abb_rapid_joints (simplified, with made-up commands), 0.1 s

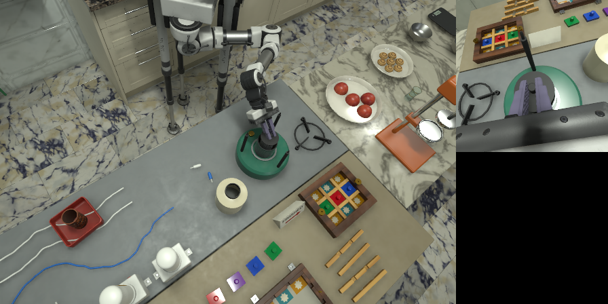R joints -109 92 71 123 119 80 -59, 612 406 197, 52 53 -67, 71 -71 -1, 13. Torso joints 547. Base. Camera 1159 233 1104, -44 2 -90, -15 98 10
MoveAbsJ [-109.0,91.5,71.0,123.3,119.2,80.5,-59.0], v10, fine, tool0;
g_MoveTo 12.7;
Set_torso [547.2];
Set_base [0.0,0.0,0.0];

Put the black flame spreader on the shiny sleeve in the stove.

MoveAbsJ [-109.1,91.2,71.4,123.5,119.6,80.3,-59.1], v20, fine, tool0;
g_MoveTo 0.0;
Set_base [0.0,0.1,0.0];
